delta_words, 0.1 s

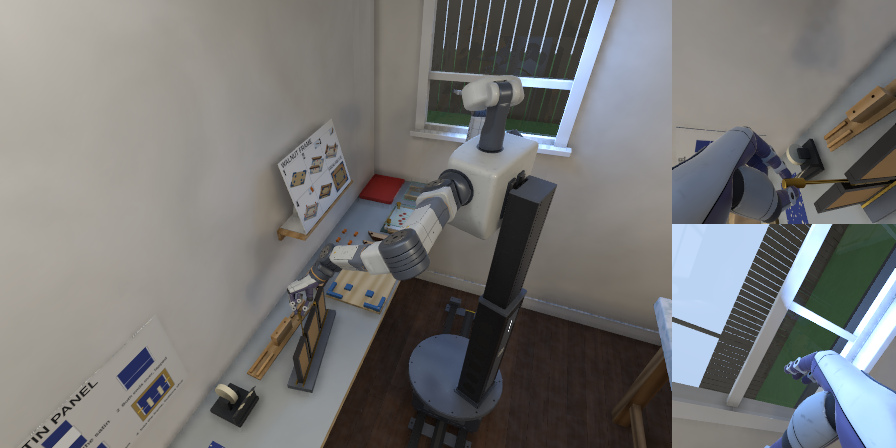R 542 608 1730, -53 -5 85, 80 31 52, 96, tips 15 -12 123, 21 106 124, 4 106 125, -13 107 122, -28 104 102. L -176 962 801, -12 87 -48, 97 0 -24, 1, tips 15 -36 124, 16 -59 125, 7 -45 62, -10 -43 56, -22 -42 51. Base. Camera 1245, -4 61 79, 100 6 0

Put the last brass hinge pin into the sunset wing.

R right 0 L down 2 near 1 close 1t501492498i501507498m500500500r500500500l500500500 B500500500
